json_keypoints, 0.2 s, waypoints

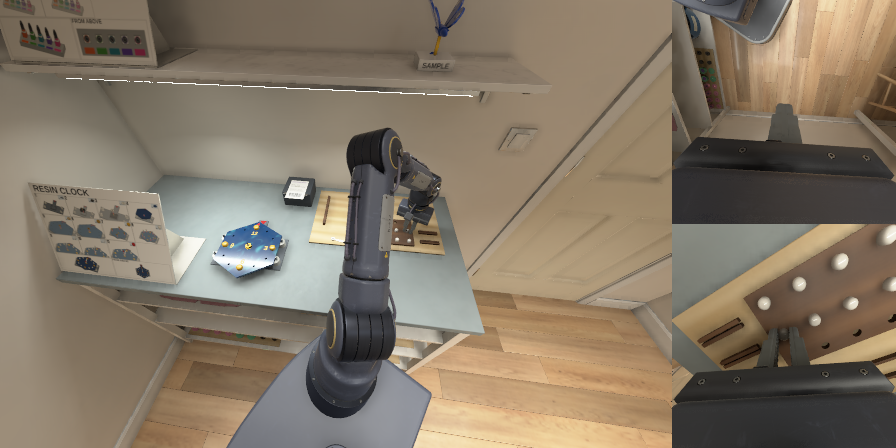R 120 -670 31, 0 0 -100, 99 12 0, 13. L 171 379 252, 1 0 -100, -48 88 0, 0. Base. Head -54 49. Camera 17 -65 685, 39 -53 -75, -81 -59 0
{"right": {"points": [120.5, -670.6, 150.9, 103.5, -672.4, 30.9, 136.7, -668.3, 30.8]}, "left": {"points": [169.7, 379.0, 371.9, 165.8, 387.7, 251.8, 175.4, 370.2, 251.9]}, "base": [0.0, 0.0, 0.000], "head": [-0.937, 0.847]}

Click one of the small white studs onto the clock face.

{"right": {"points": [121.0, -670.1, 156.8, 111.0, -671.2, 36.8, 130.8, -668.7, 36.8]}, "left": {"points": [169.5, 379.4, 371.8, 166.1, 388.1, 251.7, 175.4, 370.4, 251.8]}, "head": [-0.935, 0.847]}
